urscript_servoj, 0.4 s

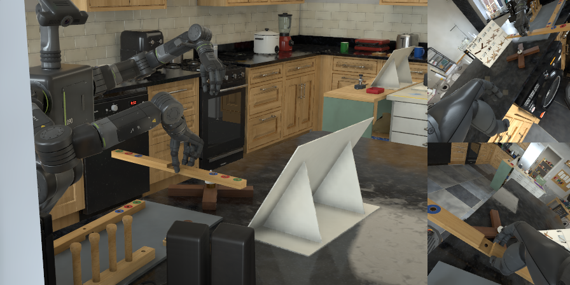R joints 77 43 -66 94 99 -73 -23, 478 -124 116, -7 2 -100, 32 95 0, 24, tips 16 26 124, 24 65 126, 6 65 125, -10 43 56, -22 42 51. L joints 109 82 -81 96 113 -83 -26, 406 403 250, 0 -1 -100, -71 71 -1, 49, tips 15 -15 124, 24 -79 125, 7 -79 126, -10 -40 66, -21 -39 59. Torso joints 338. Camera 1015 -1696 625, -26 93 -25, 96 27 1
servoj([1.3440, 0.7584, -1.1435, 1.6444, 1.7295, -1.2705, -0.3952]) # right
rq_move(191) # right
set_thumb([0.016, 0.026, 0.124]) # right
set_index([0.024, 0.065, 0.126]) # right
set_middle([0.006, 0.065, 0.125]) # right
set_ring([-0.010, 0.043, 0.056]) # right
set_little([-0.022, 0.042, 0.051]) # right
servoj([1.9055, 1.4236, -1.4166, 1.6791, 1.9755, -1.4501, -0.4460]) # left
rq_move(124) # left
set_thumb([0.015, -0.015, 0.124]) # left
set_index([0.024, -0.079, 0.125]) # left
set_middle([0.007, -0.079, 0.126]) # left
set_ring([-0.010, -0.040, 0.066]) # left
set_little([-0.021, -0.039, 0.059]) # left
set_torso([0.338])

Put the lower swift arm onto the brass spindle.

servoj([1.4259, 0.4188, -1.1430, 1.1865, 1.8167, -1.4527, -0.7961]) # right
rq_move(230) # right
set_thumb([0.020, 0.057, 0.112]) # right
set_index([0.022, 0.049, 0.120]) # right
set_middle([0.005, 0.052, 0.119]) # right
set_ring([-0.010, 0.042, 0.056]) # right
servoj([1.9054, 1.4248, -1.4165, 1.6797, 1.9766, -1.4499, -0.4462]) # left
rq_move(123) # left
set_thumb([0.015, -0.014, 0.124]) # left
